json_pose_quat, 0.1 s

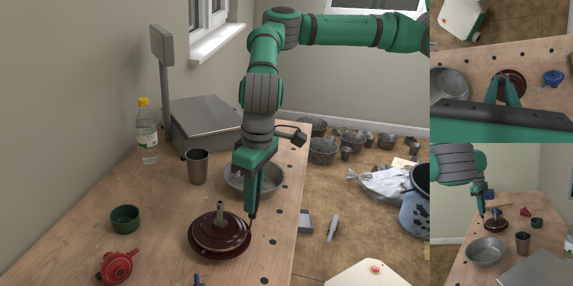R 22 634 128, 0 0 -100, -46 89 0, 17. Camera -455 1011 637, 75 -43 -50, -50 -87 1
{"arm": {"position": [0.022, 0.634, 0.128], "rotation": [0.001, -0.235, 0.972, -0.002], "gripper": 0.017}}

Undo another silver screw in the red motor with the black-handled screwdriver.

{"arm": {"position": [0.023, 0.634, 0.128], "rotation": [0.001, -0.460, 0.888, -0.002], "gripper": 0.008}}
